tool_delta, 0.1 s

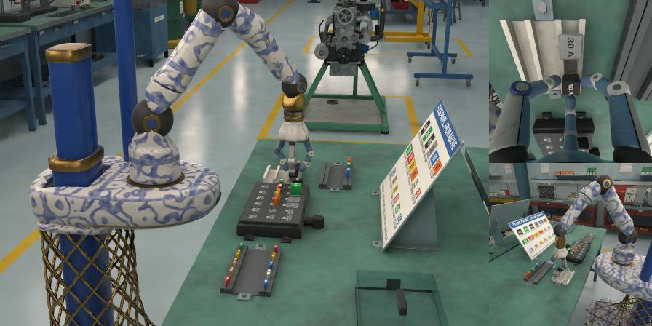R 140 664 1930, 1 100 1, 76 0 -65, 35, tips 0 -26 146, 23 13 146, -22 13 146. Base. Camera 705, 0 32 95, 100 1 0

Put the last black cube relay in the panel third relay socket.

R500500500500500500489t500508500i494496500m505498500 B500500500
